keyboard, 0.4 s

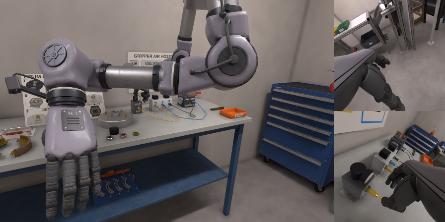R -159 311 1198, -10 99 11, 82 2 57, 31, tips 14 24 124, 23 71 125, 5 70 125, -11 40 62, -27 39 55. L -188 232 286, -21 98 2, -53 -13 84, 96, tips 15 12 123, 26 -105 124, 5 -106 125, -16 -106 122, -40 -102 103. Base. Camera 1281, 1 30 95, 100 -3 0

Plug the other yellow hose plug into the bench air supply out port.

R> d32 r42 s58 i9 q9 j8 z19 thumb 0 -6 1 index 0 4 0 middle 0 5 0 ring 0 0 2 little 0 0 2
